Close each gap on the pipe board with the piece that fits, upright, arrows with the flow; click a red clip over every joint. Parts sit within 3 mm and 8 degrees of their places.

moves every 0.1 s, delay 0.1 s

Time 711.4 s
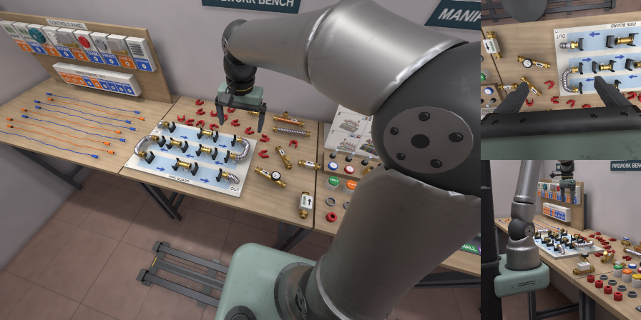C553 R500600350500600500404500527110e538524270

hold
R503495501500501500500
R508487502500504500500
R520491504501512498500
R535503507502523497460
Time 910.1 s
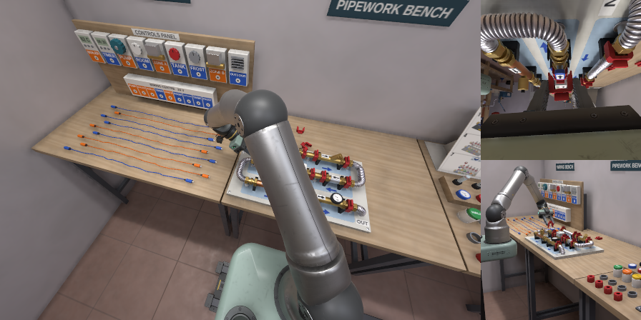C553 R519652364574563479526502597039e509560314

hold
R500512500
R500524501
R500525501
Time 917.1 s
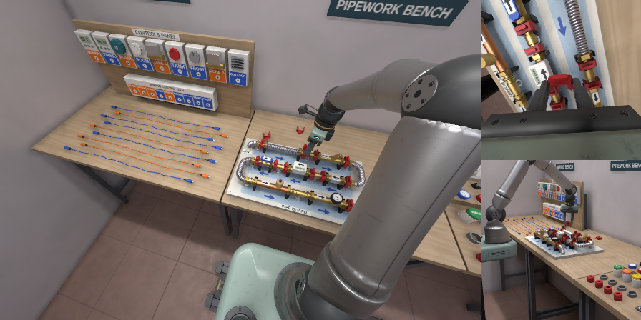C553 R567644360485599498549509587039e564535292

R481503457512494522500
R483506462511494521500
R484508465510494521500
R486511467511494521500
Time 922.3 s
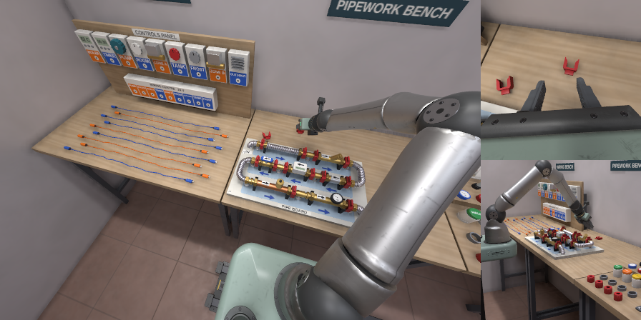C553 R577656411501575566600503496052e587552301

R508518529498519498500
R505511514499511498500
R503505504
R501501500500501499500
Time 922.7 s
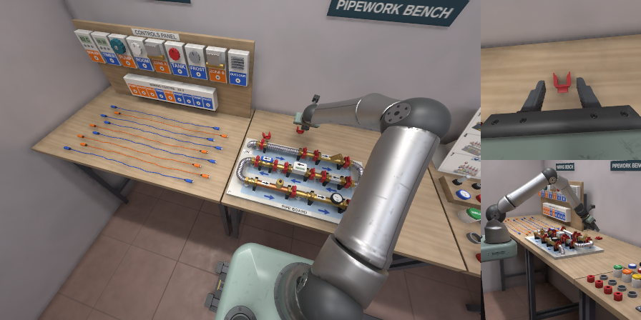C553 R580662421517577562596500473052e584563313

hold
hold
R501513504
R502526508
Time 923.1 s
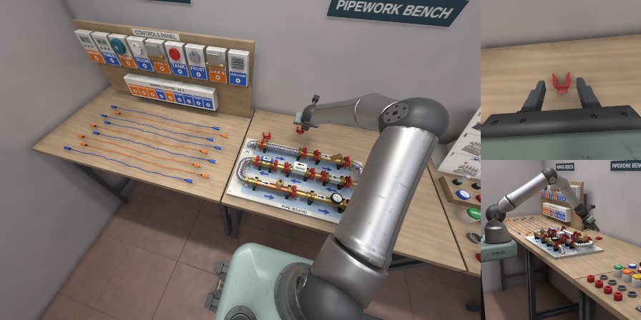C553 R581662422518577562596500472052e584563314

R502530510
R503524508
R501519506
R501514504
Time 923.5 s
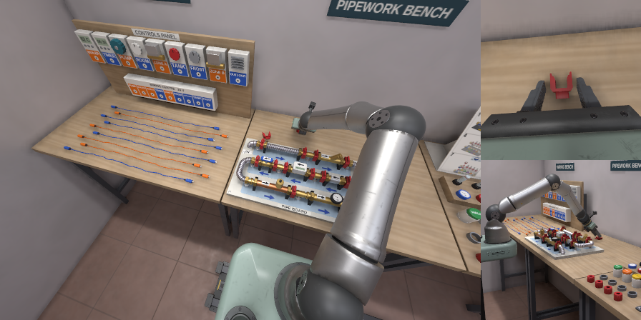C553 R581674425518577561596500472052e584572319

hold
R501502500
hold
hold
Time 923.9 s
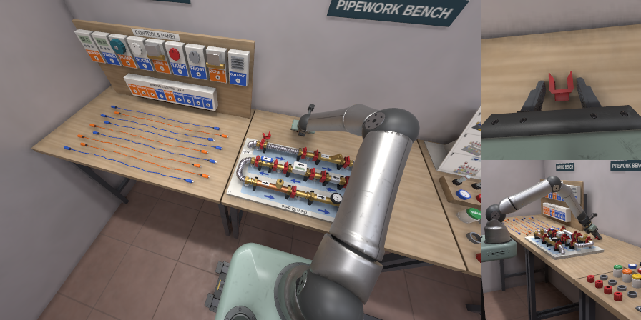C553 R582677426518577562596500472052e584575321

R500500500500500500460
R500500500500500500460
R500500500500500500461
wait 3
R500490500
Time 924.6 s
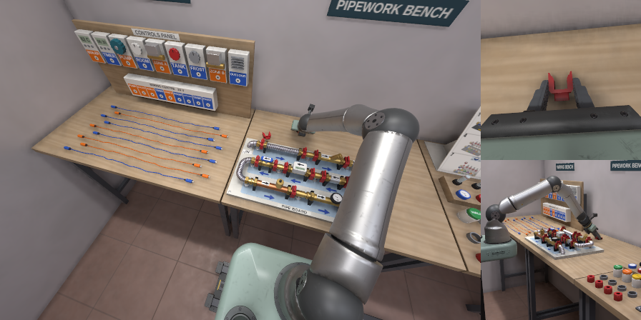C553 R582677426518577562596500472039e584575321

R499480499
R495473494498498499500
R491471489495496497500
R486471482490492495500
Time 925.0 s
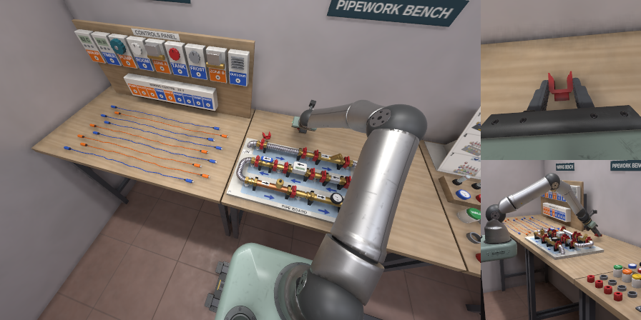C553 R581670425518577561596499473039e583570318

R480474476485488492500
R473476468481485490500e501484487
R467477460477482488500
R464479455475481487500
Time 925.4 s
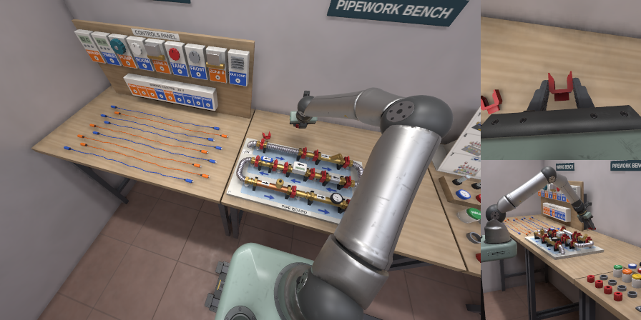C553 R572657414518586547598484492039e583561312

R461481452476481487500
R459485450477482487500
R459488450478483488500
R459491450478483488500
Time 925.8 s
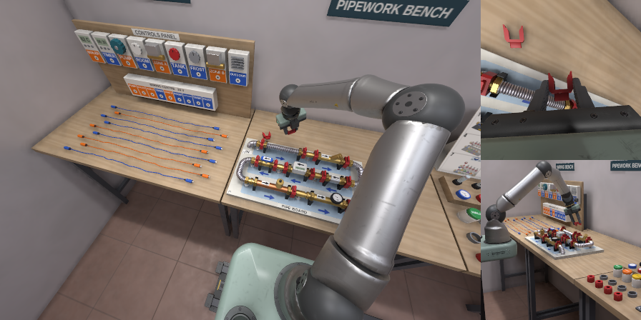C553 R556649394527594521590468528039e576553309

R459493449478483488500
R459495450478483488500
R459498450478483488500e473504513
R459502450477483487500e471510517
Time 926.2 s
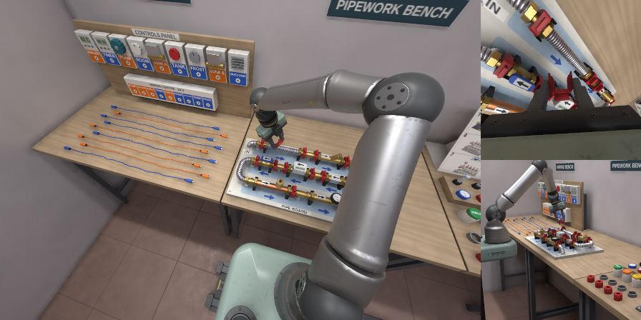C553 R538646371541591500572468561039e565549310

R460506451476482486500e466515521
R462510454476481486500e462521523
R466513458476481487500e461526524
R474514468479484489500
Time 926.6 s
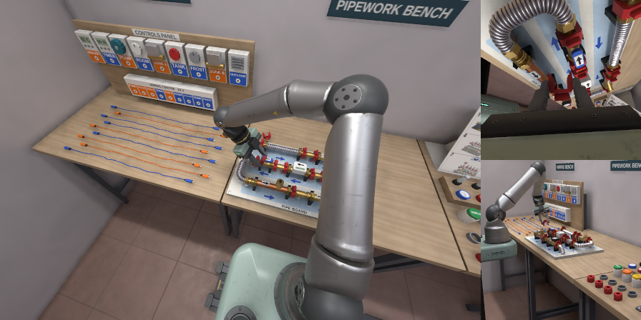C553 R520648349561578484546483587039e550555318

R483512479485488491500
R492508490492494495500
R497503497
R500500500
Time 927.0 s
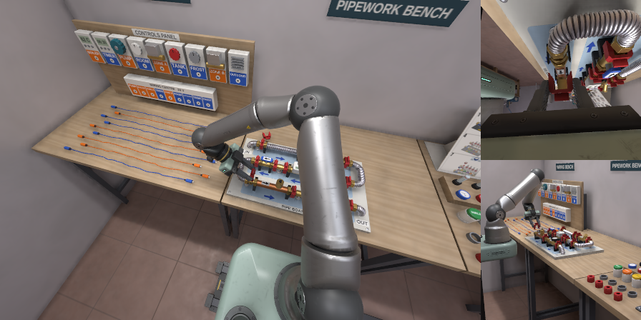C553 R512653339574564479527500596039e539564325

hold
R500502500
R500513500
R500523501
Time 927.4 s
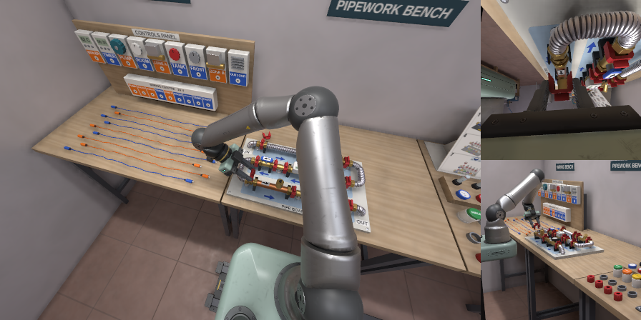C553 R512653339574564479527500596039e538565325

R500523501
R500518500
R500514500
R500512500
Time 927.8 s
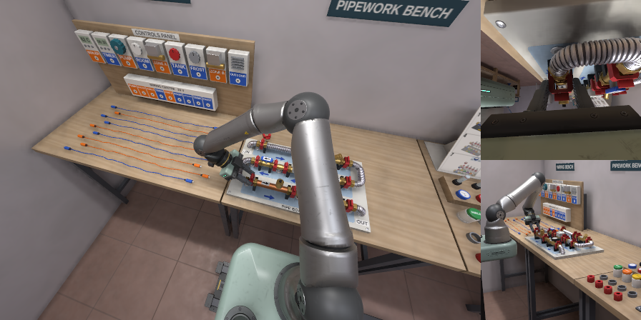C553 R512662339574564479527500596039e537570328

R500511500
R501512500
R501513500
R501512500500499502500
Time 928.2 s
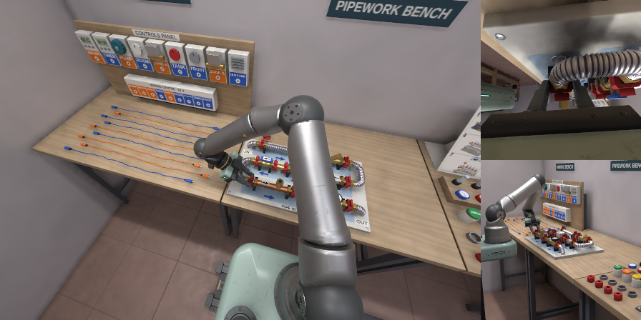C553 R511665340575563479527500596039e535573330

R501506500
R501501500e509498499
R501500500
hold
